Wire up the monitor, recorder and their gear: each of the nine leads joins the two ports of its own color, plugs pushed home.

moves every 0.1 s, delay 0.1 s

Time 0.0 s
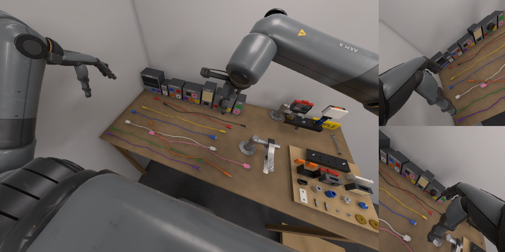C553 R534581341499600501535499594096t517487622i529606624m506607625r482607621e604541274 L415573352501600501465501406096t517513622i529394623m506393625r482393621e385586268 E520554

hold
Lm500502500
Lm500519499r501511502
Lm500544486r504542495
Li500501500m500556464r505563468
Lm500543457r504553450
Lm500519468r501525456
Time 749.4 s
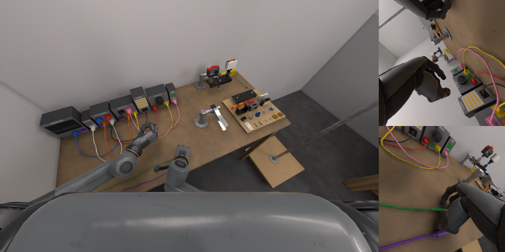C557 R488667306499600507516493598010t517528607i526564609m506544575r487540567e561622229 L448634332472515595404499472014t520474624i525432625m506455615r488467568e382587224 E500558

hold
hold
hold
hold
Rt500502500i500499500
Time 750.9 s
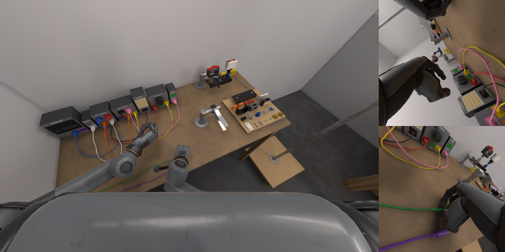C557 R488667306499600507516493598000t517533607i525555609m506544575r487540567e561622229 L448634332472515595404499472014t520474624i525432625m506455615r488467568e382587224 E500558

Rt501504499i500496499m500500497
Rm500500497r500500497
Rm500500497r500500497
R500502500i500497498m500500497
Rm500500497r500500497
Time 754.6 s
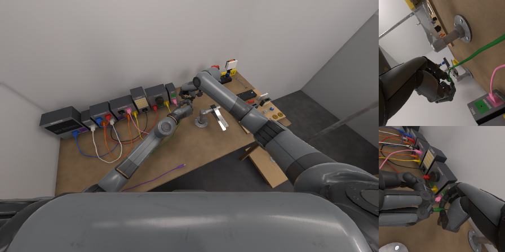C557 R496639384493600501414494551000t516536607i525554609m506545564r486543556e567593297 L493634369492516598400499492014t520474624i525432625m506455615r488467568e422618251 E500558

L504500501
L509503503503501499500
L506509507505499500500e459470552
L497516515506497500500
L502514516506499500500
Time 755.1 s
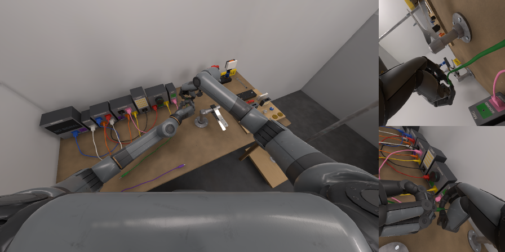C557 R496639384493600501414494551000t517536607i525554609m506545564r486543556e567593297 L496637372491511599400500491014t520474624i525432625m506455615r488467568e413612263 E500558

L503506510
L502501504
hold
L500500500500500500500
hold
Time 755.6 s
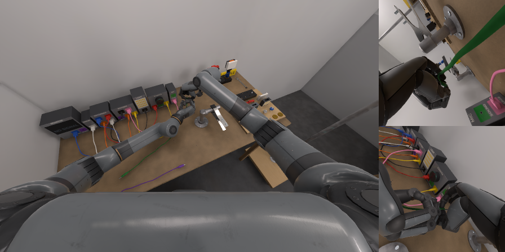C557 R496638384493600501414494551000t517536607i525554609m506545564r486543556e567593298 L497639376490506599400500490014t520474624i525432625m506455615r488467568e413607272 E500558

hold
L500499500
hold
hold
hold
hold
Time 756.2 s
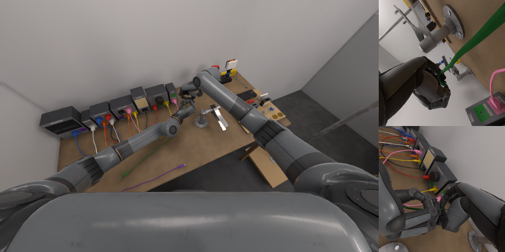C557 R496638384493600501414494551000t517536607i525554609m506545564r486543556e567593297 L497639376490506599400500490014t520474624i525432625m506455615r488467568e413607272 E500558

Lt500495500i500505500
Lt501484499i499516495
hold
Li499515494
Lt500492498i499515493
Lt500488497
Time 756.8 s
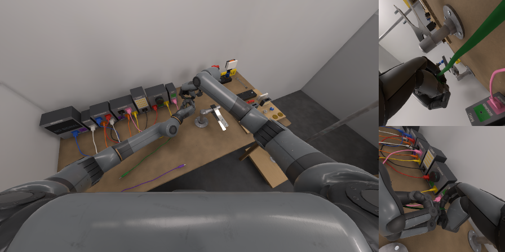C557 R495638384493600501414494551000t517536607i525554609m506545564r486543556e567593297 L496639376490506599400500490000t521463624i524443622m506455615r488467568e413607271 E500558

Lt501484494
Lt502479492
Lt503475490m500500501
Lt504473488
Lt505472486m500499502
